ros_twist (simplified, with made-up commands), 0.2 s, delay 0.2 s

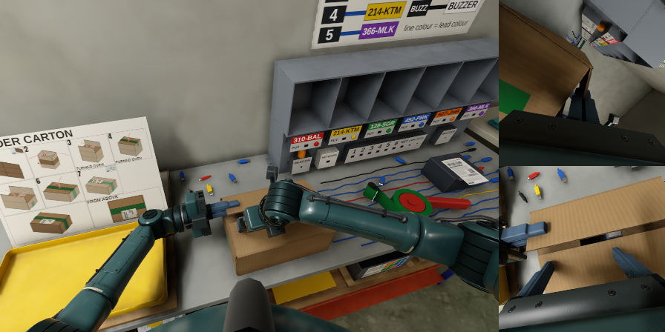R 458 -36 125, 40 11 -91, 27 -96 0, 110. L 509 39 125, 27 -96 0, 34 10 94, 3. Base. Head 0 44. Camera 111 0 657, 72 0 -70, 0 -100 0

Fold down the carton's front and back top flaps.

right_twist: {linear: {x: 0.000, y: 0.000, z: 0.000}, angular: {x: 0.00, y: 0.00, z: 0.00}}
right_gripper: {position: 0.110}
left_twist: {linear: {x: 0.000, y: 0.000, z: 0.000}, angular: {x: 0.00, y: 0.00, z: 0.00}}
left_gripper: {position: 0.000}
cmd_vel: {linear: {x: 0.000, y: 0.000}, angular: {z: 0.00}}
head: {pan: 0.00, tilt: 0.00}
